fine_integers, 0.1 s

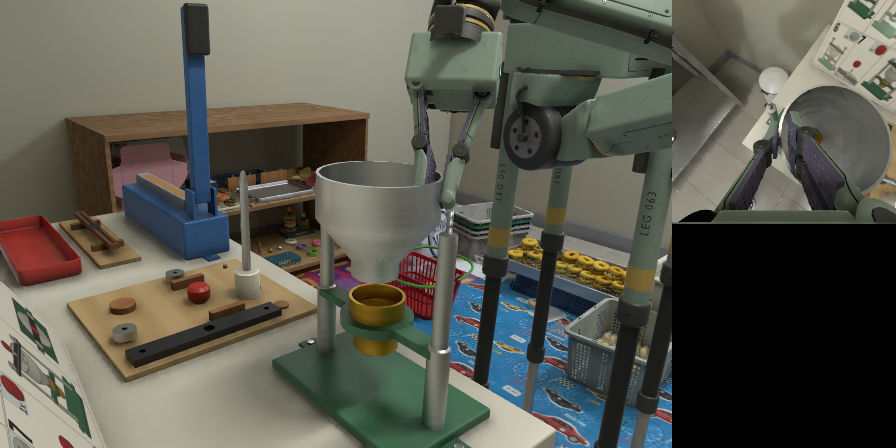R 702 133 1035, 49 27 -83, 48 -88 0, 9. Camera 1096 428 1158, -64 -70 -31, -74 67 1
70162,13347,103457,-27850,-7069,-8415,937

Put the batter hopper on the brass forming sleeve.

69442,13242,101657,-27795,-7279,-8298,1
